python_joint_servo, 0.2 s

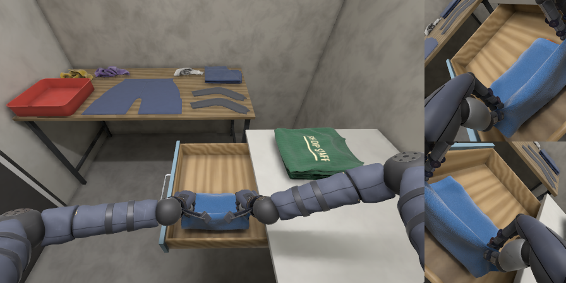R joints 74 34 -126 109 15 -54 101, 442 -111 806, -5 -2 -100, 97 25 -5, 0, tips 21 35 125, 22 52 126, 8 50 127, -13 47 122, -27 49 109. L joints 46 37 -90 109 14 -65 75, 439 84 806, -5 1 -100, -97 23 5, 2, tips 14 -35 125, 21 -51 126, 5 -52 127, -13 -47 121, -28 -48 109. Torso joints 780. Base. Head 0 45. Camera 131 0 1494, 71 0 -71, 0 -100 0
right.servo_j([1.295, 0.597, -2.196, 1.911, 0.265, -0.942, 1.756])
right.gripper.move(0.000)
right.move_thumb(0.021, 0.035, 0.125)
right.move_index(0.022, 0.052, 0.126)
right.move_middle(0.008, 0.050, 0.127)
right.move_ring(-0.013, 0.047, 0.122)
right.move_little(-0.027, 0.049, 0.109)
left.servo_j([0.802, 0.646, -1.576, 1.897, 0.240, -1.132, 1.309])
left.gripper.move(0.002)
left.move_thumb(0.014, -0.035, 0.125)
left.move_index(0.021, -0.051, 0.126)
left.move_middle(0.005, -0.052, 0.127)
left.move_ring(-0.013, -0.047, 0.121)
left.move_little(-0.028, -0.048, 0.109)
torso.move(0.780)
base.move(0.000, 0.000, 0.000)
head.move(-0.001, 0.785)

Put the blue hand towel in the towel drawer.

right.servo_j([1.284, 0.566, -2.173, 1.817, 0.381, -0.879, 1.666])
right.move_thumb(0.019, 0.068, 0.109)
right.move_index(0.018, 0.031, 0.116)
right.move_middle(0.005, 0.039, 0.121)
right.move_little(-0.027, 0.050, 0.109)
left.servo_j([0.827, 0.617, -1.576, 1.808, 0.335, -1.089, 1.248])
left.gripper.move(0.000)
left.move_thumb(0.019, -0.069, 0.109)
left.move_index(0.019, -0.030, 0.116)
left.move_middle(0.005, -0.040, 0.121)
left.move_little(-0.028, -0.049, 0.109)
torso.move(0.781)
